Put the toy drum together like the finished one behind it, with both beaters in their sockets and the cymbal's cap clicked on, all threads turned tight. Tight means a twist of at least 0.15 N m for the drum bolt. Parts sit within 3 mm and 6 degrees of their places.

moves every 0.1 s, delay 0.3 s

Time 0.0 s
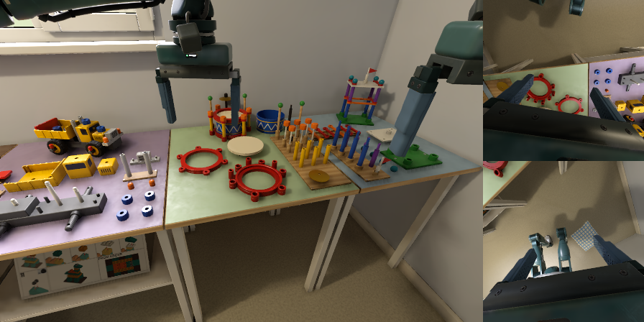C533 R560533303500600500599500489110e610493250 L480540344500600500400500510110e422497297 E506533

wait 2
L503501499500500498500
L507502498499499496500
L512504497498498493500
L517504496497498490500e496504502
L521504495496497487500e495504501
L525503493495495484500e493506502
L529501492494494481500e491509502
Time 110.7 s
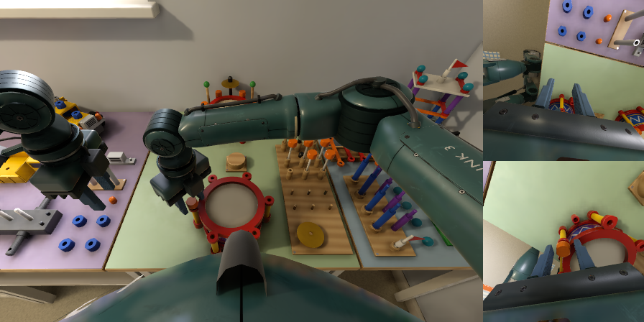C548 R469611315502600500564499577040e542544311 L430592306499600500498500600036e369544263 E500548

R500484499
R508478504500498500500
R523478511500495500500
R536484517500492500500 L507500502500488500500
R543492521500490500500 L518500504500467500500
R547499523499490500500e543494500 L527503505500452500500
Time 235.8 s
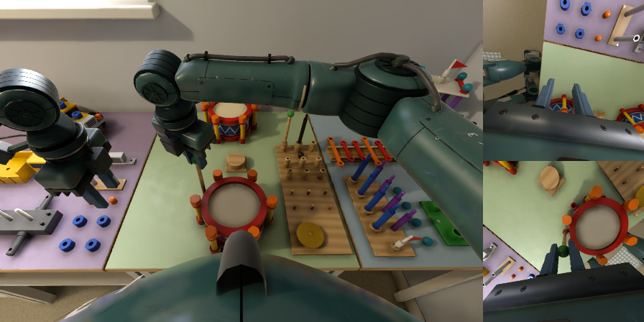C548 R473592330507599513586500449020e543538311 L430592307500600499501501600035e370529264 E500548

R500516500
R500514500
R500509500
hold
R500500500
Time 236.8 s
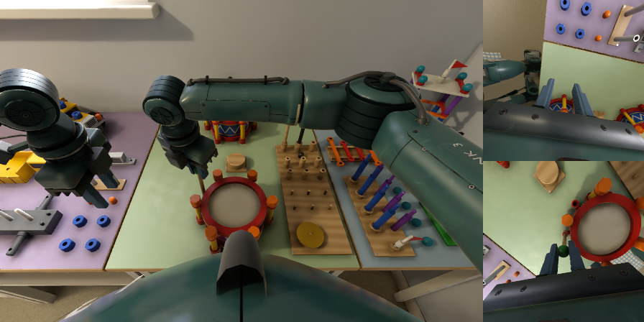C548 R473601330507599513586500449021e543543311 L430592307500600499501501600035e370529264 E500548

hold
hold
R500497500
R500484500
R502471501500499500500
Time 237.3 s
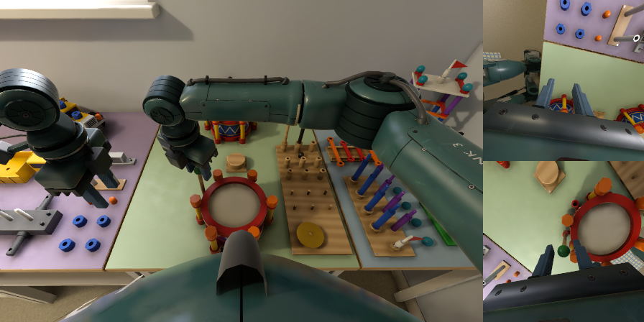C548 R473601330507599513586500449038e543543311 L430592307500600499501501600035e370529264 E500548

R510466508500495500500e510479502 Le500499500
R520469518499490500500
R530481527499486500500
R536495532500483500500
R538500534500481500500
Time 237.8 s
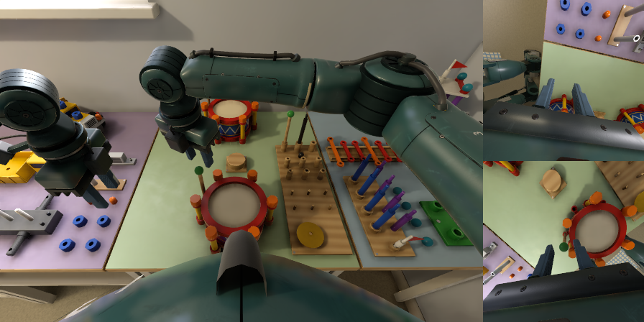C548 R476589333507599514589500454038e545537312 L430592307500600499501501600035e370529264 E500548

R538501534500481500500
R538500535500481500500
R538500534500481500500e525499497
R539500535500481499500e522499496
R539501534500481499500e518498496
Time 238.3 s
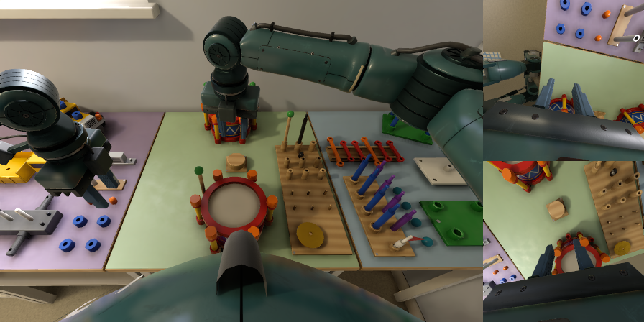C548 R496586350502599514599500485038e561536312 L430592307500600499501501600035e370529264 E500548

R538501534500481500500
R538499534501481500500
R539500534501480500500
R538501533500481499500
R534507530500483499500
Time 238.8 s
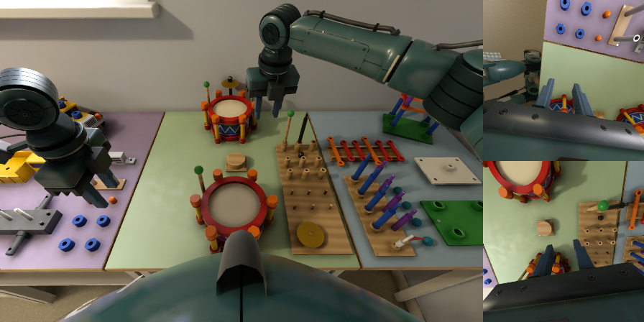C548 R517586369497599513598500521038e572535310 L430592307500600499501501600035e370529264 E500548

R529513525500485499500
R517513515500491500500
R504508505
R499504500
hold
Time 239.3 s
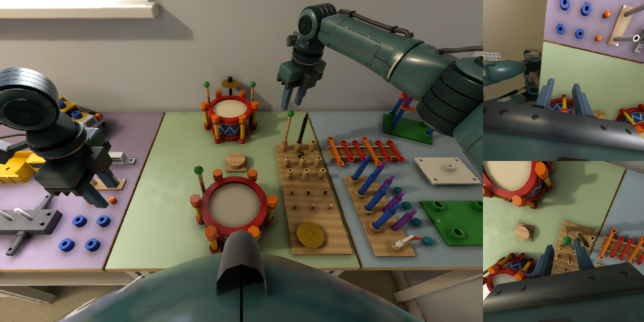C548 R535590384494599511587500549038e571537311 L430592307499600499501501600035e370529264 E500548

hold
hold
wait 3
R501509501
R501518501
R500521500
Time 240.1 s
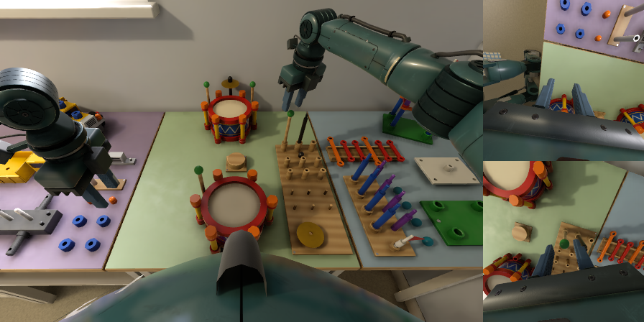C548 R535591385493599512586500550038e571539311 L430592307500600499501501600035e370529264 E500548

R500517500501499500500
R500511500
hold
hold
hold
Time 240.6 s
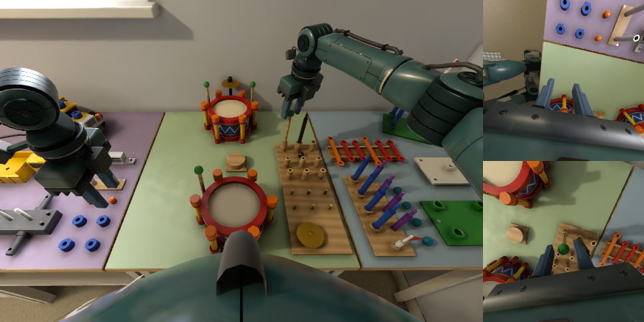C548 R535599385493599512586500551038e571543311 L430592307500600499501501600035e370529264 E500548

R500500499500500500475
hold
R500500500
hold
hold
hold
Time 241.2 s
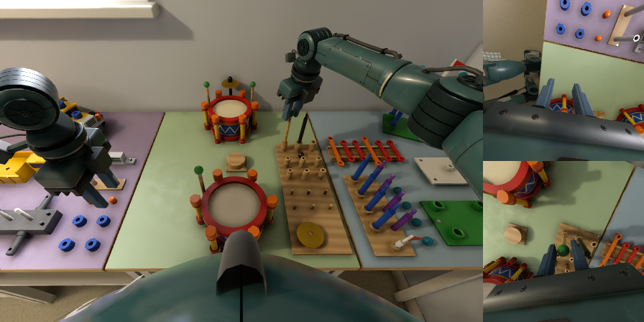C548 R535600385493599512586499551024e571543310 L430592307500600499501501600035e370529264 E500548

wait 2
R500500500500500500490
hold
R500494500
R500482500e500487502
R500473500
R500471500
R496477490
R489485472
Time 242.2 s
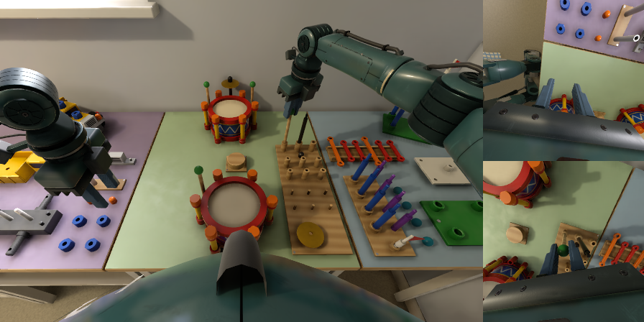C548 R535597385493599512586500551020e571541311 L430592307499600499501501600035e370529264 E500548

R485493457
R482499451499501500500
R480503448e524501491
R480504447e520500491
R480503447e515500493
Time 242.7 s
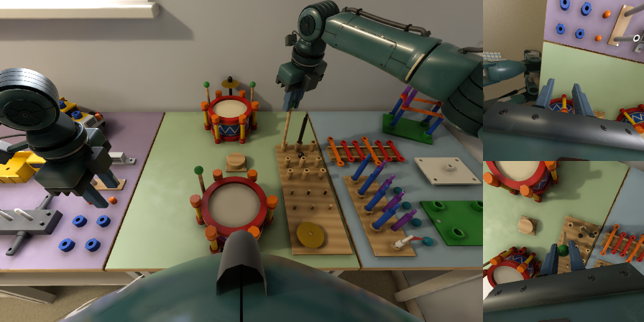C548 R531586374494599513586499551020e580536308 L430592307500600499501501600035e370529264 E500548

R480503447e511501495
R480504448499501501500e507501497
R480505447
R483506456
R491506477
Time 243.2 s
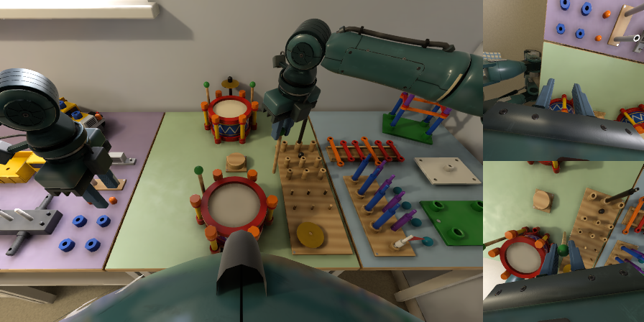C548 R521587346494599513586499550020e590537304 L430592307500600499501501600035e370529264 E500548

R497506494
R499504500500500500500
hold
hold
hold
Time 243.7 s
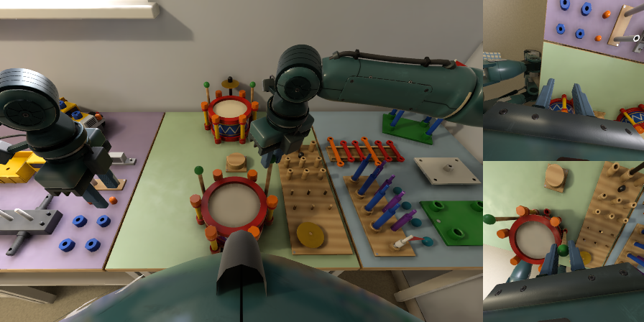C548 R515590329493599512587500549020e591538304 L430592307500600499501501600035e370529264 E500548

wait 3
R500503500
R501506500
R501508500
R500509500
R500511501
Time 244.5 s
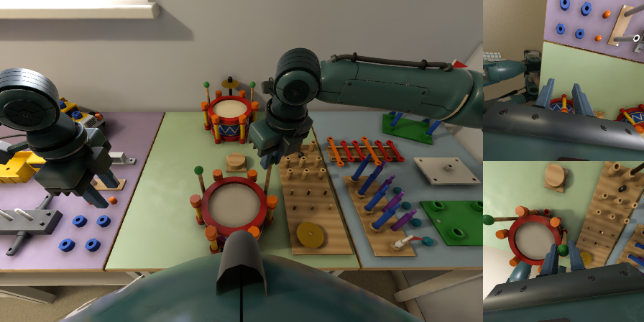C548 R514591329493599513587500549020e590539304 L430592307500600499501501600035e370529264 E500548

R500514501
R500516500
R500515500501500500500
R500509500
hold
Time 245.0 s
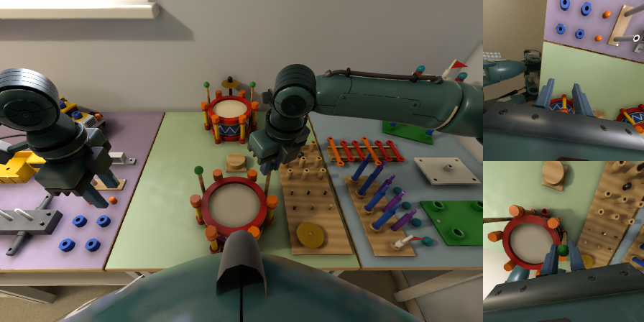C548 R514598329493599512587500549020e591542304 L430592307500600499501501600035e370529264 E500548

hold
R500500500500500500510
hold
hold
hold
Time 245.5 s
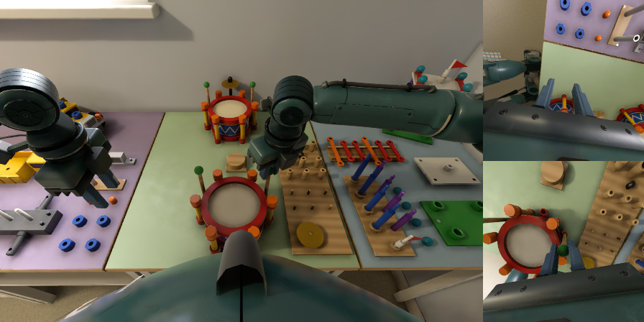C548 R514601329493599513587499549020e591544304 L430592307500600499501501600035e370529264 E500548

hold
hold
R500497500
R500484500
R502472502
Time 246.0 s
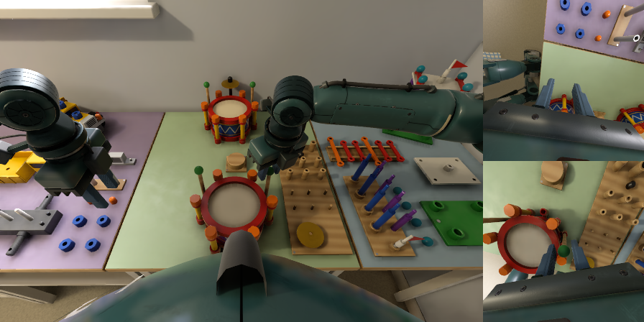C548 R514601329493599513587499549030e591544304 L430592307500600499501501600035e370529264 E500548

R510473516500498500500
R518483531499496500500
R524492541499494500500e506493497
R526497544500493500500
R527500545500494499500
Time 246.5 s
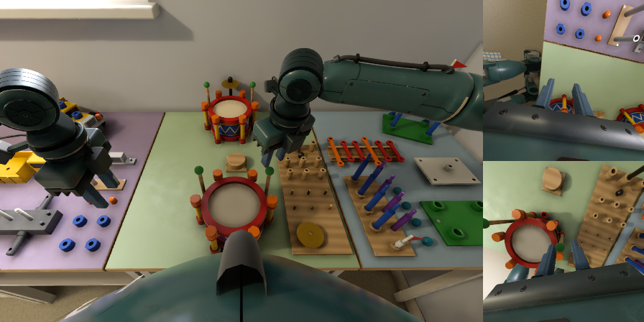C548 R517591334493599513586499551030e592540304 L430592307500600499501501600035e370529264 E500548

R528500546500494499500
R527501546501493500500
R526501545501493500500
R526500546501493500500
R526501545500494500500
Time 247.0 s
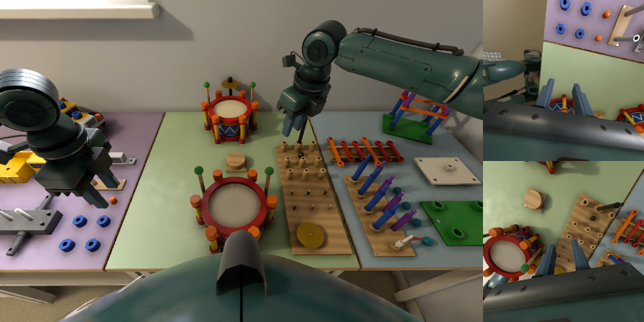C548 R532590358492599511579500561030e592538303 L430592307500600499501501600035e370529264 E500548

R525506542500494499500e473498511
R521511536501495499500
R512510522
R503509508
hold
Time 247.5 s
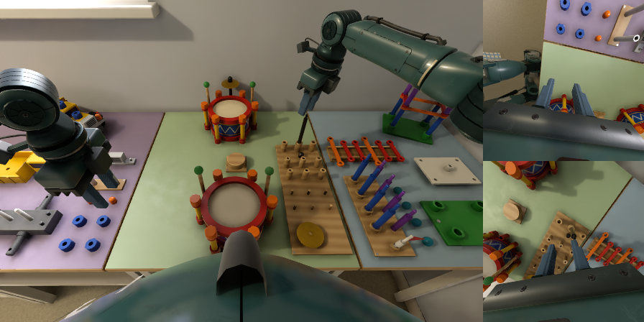C548 R545591381491599509571500570030e582538307 L430592307499600499501501600035e370529264 E500548

hold
R500500500
R500500500500499500500
hold
R499500500500500500500
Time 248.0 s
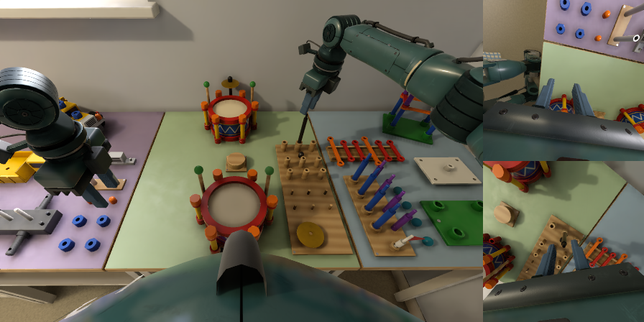C548 R547594385491599510571499571030e577540309 L430592307500600499501501600035e370529264 E500548

hold
R500500500
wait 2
R500508499
R500516499
R500518499
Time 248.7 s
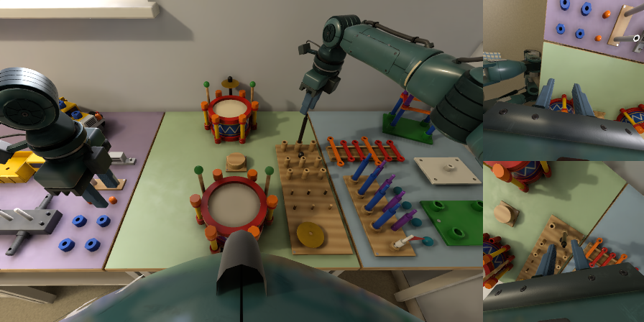C548 R547594385491599510570499571030e577540309 L430592307500600499501501600035e370529264 E500548

R500516499
R500516500
R500516500
R500516500
R500514500
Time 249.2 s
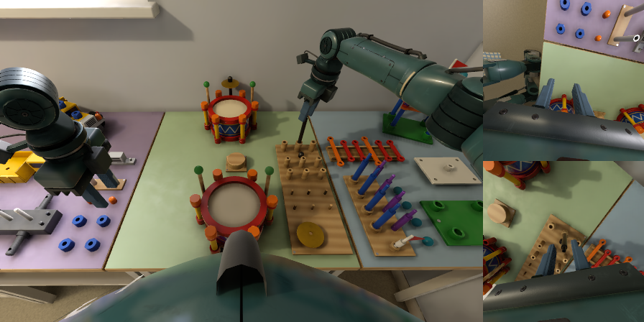C548 R547601385491599510570499571030e577543309 L430592307500600499501501600035e370529264 E500548

R500509500
hold
hold
hold
R500500500499500500477
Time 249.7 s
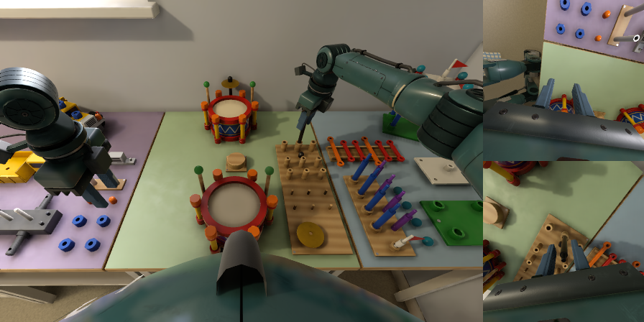C548 R547608385491599510570500571030e576547309 L430592307500600499501501600035e370529264 E500548

hold
hold
hold
hold
hold
hold
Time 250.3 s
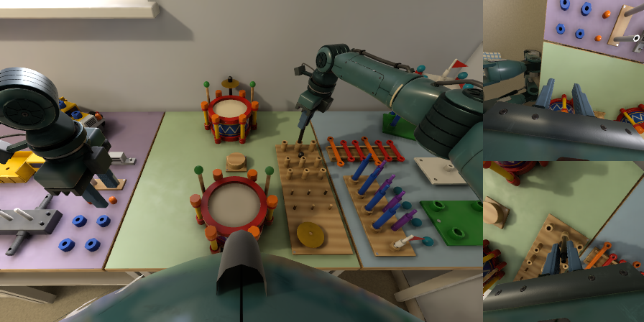C548 R547608385491599509570500571012e575547309 L430592307500600499501501600035e370529264 E500548

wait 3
R500493500
R500482500
R500473500
R500472500e504484499
R491476493500495501500e508486498 Le501498501
R476485480500487501500e514493495
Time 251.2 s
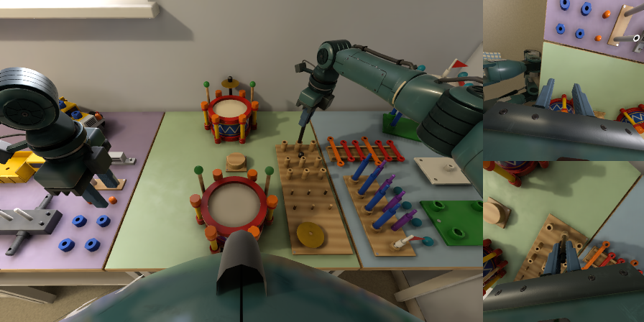C548 R547605385491599509570500571011e576545309 L430592307500600499501501600035e370529264 E500548

R463493471500481501500e511498497
R458500467500478500500
R457502466500477501500
R457503465500476501500
R457502465500476501500
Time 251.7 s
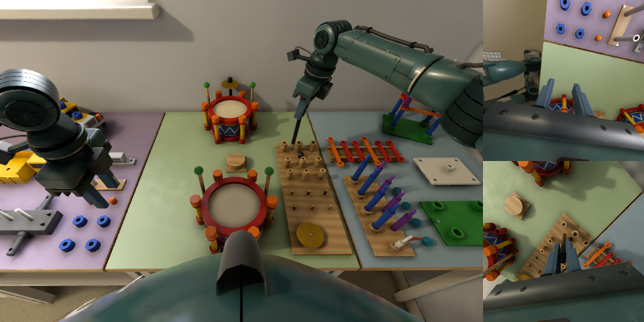C548 R538595378488599508557500582011e581541308 L430592307499600499501501600035e370529264 E500548

R457501466500477501500
R458502466499477501500e487501504
R457503466499477501500e483500505
R458503467500477501500e481502505
R458503465500477501500e479502505
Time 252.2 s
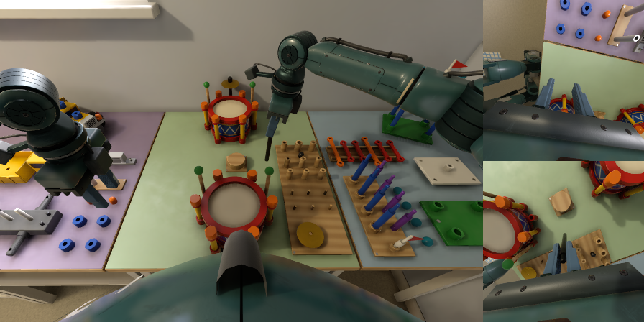C548 R515596359485599503517500599011e580543308 L430592307500600499501501600035e370529264 E500548

R468504473500483500500e483503503
R484506488500492500500
R496506498
hold
R501500500500500500500
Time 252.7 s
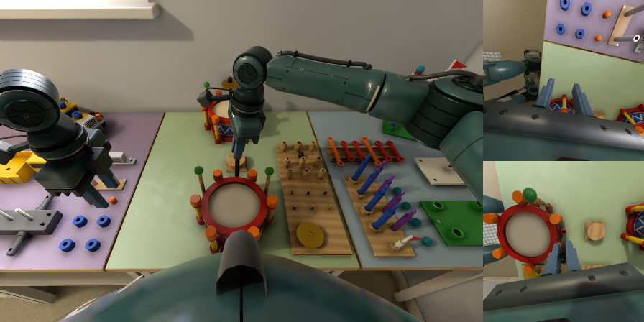C548 R494598341485599496477500597011e569544311 L430592307500600499501501600035e370529264 E500548

hold
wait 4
R500503500501500499500
R501507500501500497500
R501509500
R500509500
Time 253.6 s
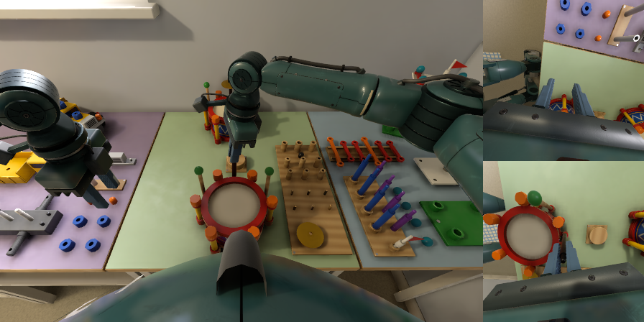C548 R493599341485599496475500597011e569545311 L430592307500600499501501600035e370529264 E500548

R500512500
R500514500
R500516500
R500515500
R500509500
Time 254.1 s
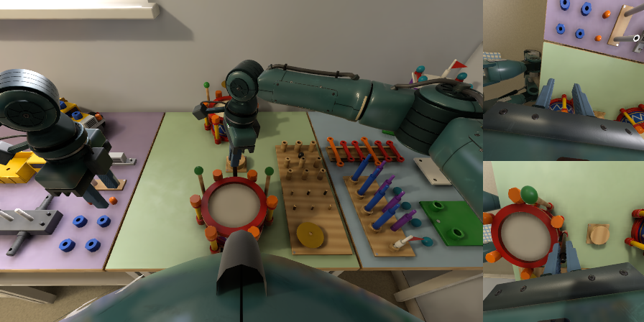C548 R493604341487599496475500597011e568547311 L430592307500600499501501600035e370529264 E500548

hold
hold
R500500500500500500540
R500500500500501500540
R500500500501500500540
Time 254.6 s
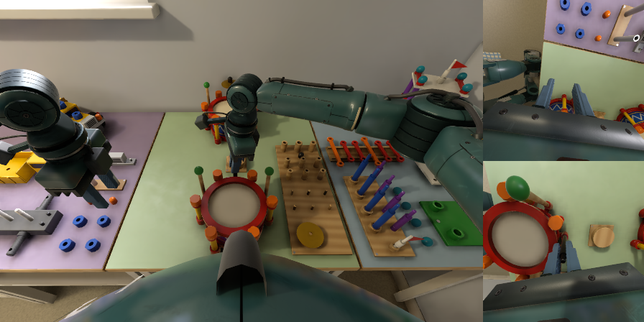C548 R493610341487599496475500597011e567550310 L430592307500600499501501600035e370529264 E500548

R500498500501499500540
R500487500500499500540
R500475500500500500540
R500469500500500500539
R502469498e502480502
